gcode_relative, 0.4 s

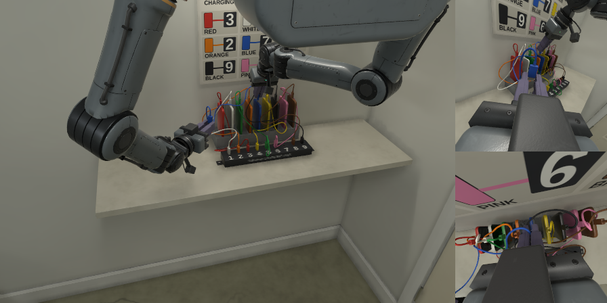R 560 -100 980, 50 0 -87, -1 -100 0, 6. L 398 128 961, 71 -71 0, -71 -71 0, 15. Base. Camera -553 337 1514, 80 -23 -56, -27 -96 1

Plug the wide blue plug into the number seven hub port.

T1 G91 G1 X0.2 Y-0.7 Z-5.2 A0.0 B0.0 C0.0 S0.2
T2 G91 G1 X0.0 Y0.0 Z0.0 A0.0 B0.0 C0.0 S0.0
